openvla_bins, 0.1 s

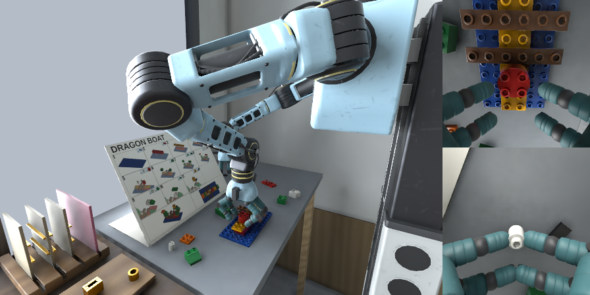R 18 133 1056, 0 96 26, 2 -26 96, 10, tips 19 -13 108, 19 13 109, -19 6 105, -19 -6 105. L 58 216 655, 0 96 26, 86 13 -49, 41, tips 19 28 113, 19 -29 113, -19 -28 112, -19 28 112. Base. Camera 421, 0 -97 -26

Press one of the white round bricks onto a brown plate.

138 128 116 128 120 125 0 128 128 128 128 129 128 128 129 128 128 128 128 119 130 119 128 103 121 94 128 128 128 128 128 128 128 128 128 128 128 128 128 128 128
